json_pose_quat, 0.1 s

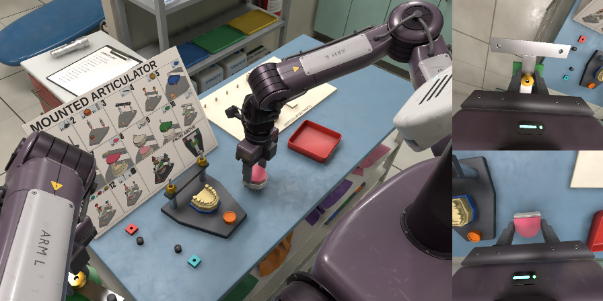R 476 -104 49, 0 0 -100, 24 -97 0, 55. L 378 371 194, 0 0 -100, 44 -90 0, 26. Base. Camera 7 354 791, 55 -43 -72, -60 -80 1
{"right": {"position": [0.476, -0.104, 0.049], "rotation": [0.001, -0.993, -0.122, 0.000], "gripper": 0.055}, "left": {"position": [0.378, 0.371, 0.194], "rotation": [0.001, -0.974, -0.227, 0.001], "gripper": 0.026}, "base": [0.000, 0.000, 0.000]}

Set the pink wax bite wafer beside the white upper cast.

{"right": {"position": [0.477, -0.104, 0.041], "rotation": [0.001, -0.993, -0.121, -0.002], "gripper": 0.045}, "left": {"position": [0.378, 0.372, 0.195], "gripper": 0.000}}
